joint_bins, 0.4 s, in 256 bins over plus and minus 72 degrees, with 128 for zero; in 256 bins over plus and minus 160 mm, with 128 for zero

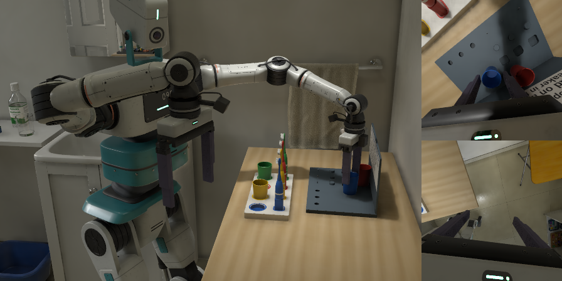R joints 126 49 -110 77 -69 104 -154, 497 -353 345, 0 0 -100, 0 -100 0, 128. L joints 95 45 -118 53 -71 73 1, 570 442 75, -1 0 -100, 6 100 0, 66. Torso joints 379. Base. Camera 1112 -1115 816, -55 76 -35, 82 58 -4

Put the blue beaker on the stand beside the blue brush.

128 128 128 128 128 128 128 255 128 128 128 129 128 128 128 102 128 128 128 128
